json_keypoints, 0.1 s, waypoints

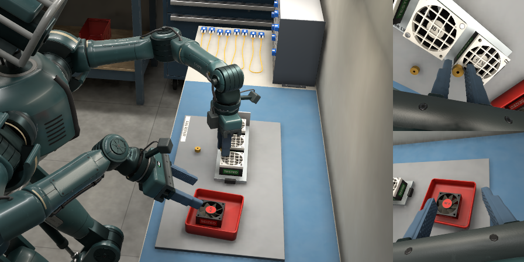R 483 -214 136, 80 20 -57, 24 -97 0, 68. L 536 42 67, 0 0 -100, 39 -92 0, 22. Base. Camera 563 -1094 917, -7 81 -58, 99 10 2
{"right": {"points": [387.4, -237.5, 204.4, 472.2, -171.1, 135.6, 493.6, -256.6, 135.9]}, "left": {"points": [536.2, 42.7, 186.9, 544.4, 23.2, 67.0, 528.2, 61.5, 66.9]}, "base": [0.0, 0.0, 0.000]}

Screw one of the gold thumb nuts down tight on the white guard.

{"right": {"points": [387.5, -237.5, 203.6, 472.8, -171.4, 134.8, 493.6, -257.9, 135.1]}, "left": {"points": [535.4, 43.4, 186.3, 555.6, 37.3, 66.3, 515.8, 49.2, 66.2]}, "base": [0.4, 0.2, 0.000]}
